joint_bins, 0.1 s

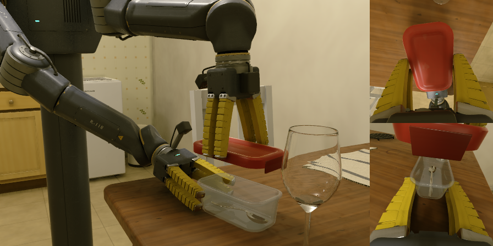R joints 56 -13 -112 46 -10 -58 -45, 728 225 28, 92 31 -25, 32 -95 0, 74. L joints 73 -23 79 52 77 95 139, 778 242 130, 8 2 -100, 30 -96 0, 93. Camera 1333 -107 308, -90 39 -19, 40 92 -1

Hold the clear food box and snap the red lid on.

128 128 128 128 128 128 128 150 128 128 128 128 128 128 128 192
